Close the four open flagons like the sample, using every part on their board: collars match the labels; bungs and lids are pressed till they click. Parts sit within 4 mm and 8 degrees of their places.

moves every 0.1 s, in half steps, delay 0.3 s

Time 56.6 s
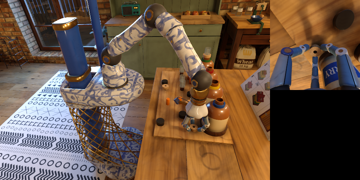C536 R560656384500600500591500541034t500475646i522513646m479513646e519545441

Rt500502499i496498498m504497498
Rt500506497i491495495m510494495
Rt500509496i486492493m515491493
Ri487493494
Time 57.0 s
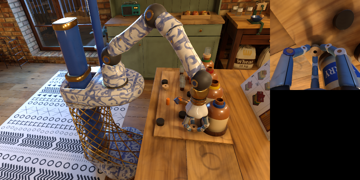C536 R560656384500600500591500541032t500478646i521512646m479512647e519545441

R496498501i488494495m513493494
R496482501
R496462499
R496432499
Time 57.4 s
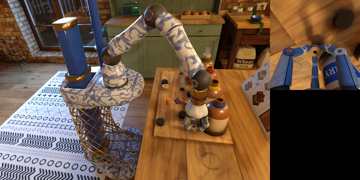C536 R560655384500600500591500541029t500478646i520511645m481511646e519545441

R496412501
R500406506
R504412511e502492518
R510422526
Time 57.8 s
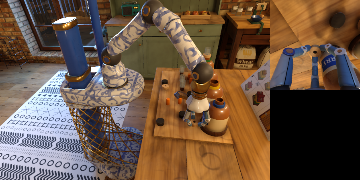C536 R560642384500600500591500541029t500478646i520511645m481511646e514539444

R518432543
R528442560
R536450574
R542460585
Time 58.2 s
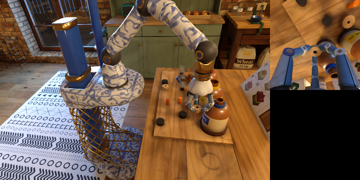C536 R562625389501600500591500541029t500478646i520511645m481511646e510533450

R544468591
R545476595
R545482595
R545488595
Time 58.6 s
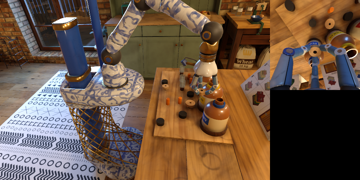C536 R573615409500600499591500541029t500478646i520511645m481511646e508529459

R545490595e544528532
R547492596
R547492596
R545492595
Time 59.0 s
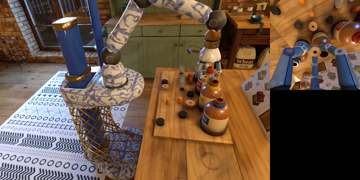C536 R583613429500600499591500541029t500478646i520511645m481511646e509529467

R545494595
R541496590502500499500
R534502575
R522512548
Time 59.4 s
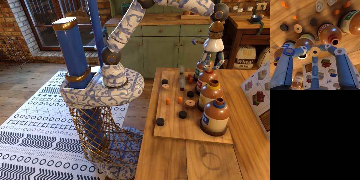C536 R594611449500600499591500541029t500478646i520511645m481511646e512532474

R507518523
R498512507
hold
hold
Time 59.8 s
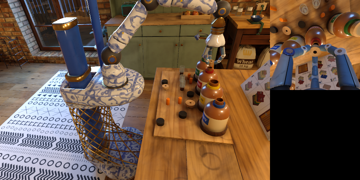C536 R599613457500600500591500541029t500478646i520511645m481511646e516535478

hold
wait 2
R497506499496500501500
R498510501493500504500
R498514501t500509496i488495496m513494494
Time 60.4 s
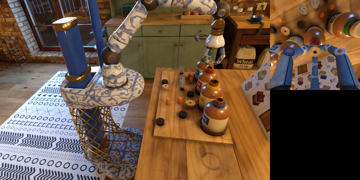C536 R599613457500600500591500541029t500478646i520511645m481511646e516535478

R496514501496500501500
R496518499
R494522502
R496516501
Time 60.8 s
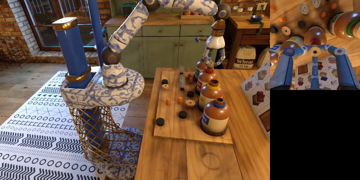C536 R599616457498600497591503541029t500478646i520511646m481512646e517537479

hold
hold
R496506501t500512494i484492492m517491491
Rt500523488i471485482m529484481
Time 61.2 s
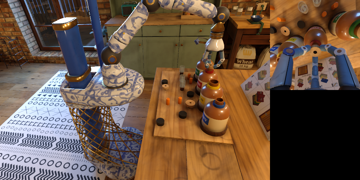C536 R599618457498600496591503541029t500478645i520511646m481512646e518537479

R496510501t500531481i462479470m538478469
R496516501t500531480i462479470m538478468
R496522501
R496528501t500530481
Ri463478470m537478470
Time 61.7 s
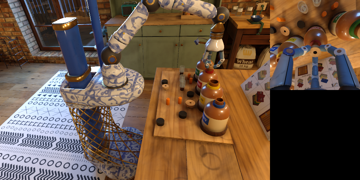C536 R599619457499600496591503541027t500479645i519511645m482511645e518537479

R498524501
hold
hold
R498516501t500516492i478488488m521487488
